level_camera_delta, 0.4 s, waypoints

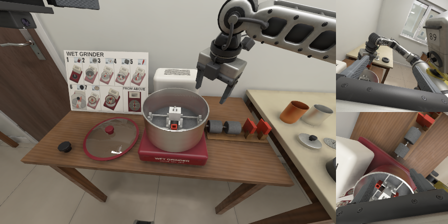R 139 223 346, 2 98 18, 68 12 -72, 85. L -141 -5 231, 99 7 -11, -10 -12 -99, 110. Base. Head 4 42. Camera 446, 0 67 74, 100 0 0

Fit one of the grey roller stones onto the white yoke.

R560583514485576510500 L500500500500500500500 B500500500 E497500
